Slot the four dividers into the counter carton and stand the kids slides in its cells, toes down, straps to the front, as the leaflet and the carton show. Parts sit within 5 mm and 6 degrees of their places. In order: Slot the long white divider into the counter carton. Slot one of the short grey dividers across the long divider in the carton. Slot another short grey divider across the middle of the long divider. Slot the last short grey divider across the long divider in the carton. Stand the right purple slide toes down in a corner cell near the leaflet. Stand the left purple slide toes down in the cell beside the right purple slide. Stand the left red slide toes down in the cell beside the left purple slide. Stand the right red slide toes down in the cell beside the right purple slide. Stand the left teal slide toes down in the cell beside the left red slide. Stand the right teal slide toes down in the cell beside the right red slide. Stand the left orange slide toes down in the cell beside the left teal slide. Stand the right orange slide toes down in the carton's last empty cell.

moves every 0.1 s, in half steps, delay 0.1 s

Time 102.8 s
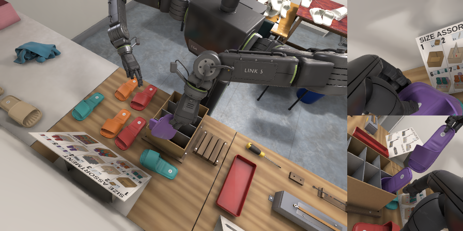C559 R473664390507597476556476421080t513492604i520583606m505587605r491534556l482533550e448611489 L514624316483598514523490597008t513473605i520453605m506453605r491464547l482465543e602568323

R542600590512454528500 L550520549476542480500
R543600593512454528500 L543524562476542480500e512488509
R542604590512456526500 L533532559478536480500
R542610588510458525500 L521546542485528486500
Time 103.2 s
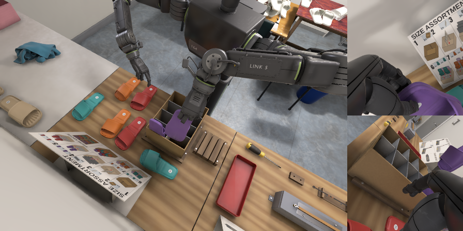C559 R479680404498598482576490436080t513492604i520583606m505587605r491534556l482533550e450614493 L521628323496600503544499590008t513473605i520453605m506453605r491464547l482465543e606567324

R536610574509464521500 L511550523492516490500
R525602551 L506538510497508495500
R514580526504486507500
R507550512 L504508501
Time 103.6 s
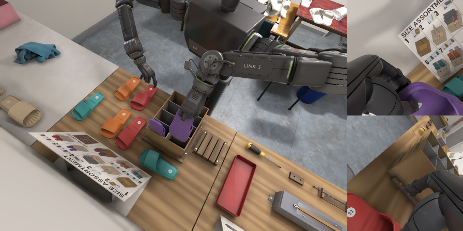C559 R483697413492598485586499449080t513492604i520583606m505587605r491534556l482533550e450617492 L522634326500600500550500586008t513473605i520453605m506453605r491464547l482465543e603568323

hold
hold
hold
hold
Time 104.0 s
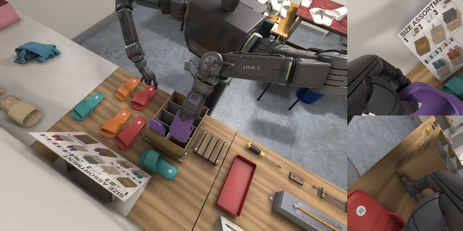C559 R483700414491599485586500450080t513492604i520583606m505587605r491534556l482533550e449618491 L522635326500600500550500586008t513473605i520453605m506453605r491464547l482465543e603569323

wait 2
R502528500 L497522495505504497500
R502556500 L492548490508508494500
R502578500 L491580487508508494500e470532480
R500582498e483528453 L491600486
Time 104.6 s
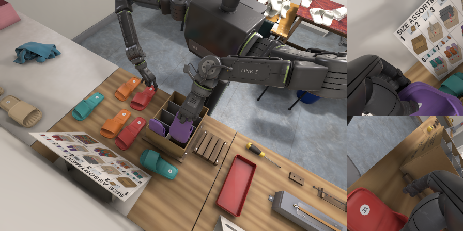C559 R483706414491599485586500450080t513492604i520583606m505587605r491534556l482533550e448620487 L521640325503600503553497585008t513473605i520453605m506453605r491464547l482465543e601571321

R502576500e488532456 L495610488
R502566500t500504500i500502499m500497500e493532468 L498610491e466562469
R503546503t500507500i500500499m500495500 L502602490501500502500e479574466
Rt500506500i500500499m500495500 L506592491503500505500e496584466
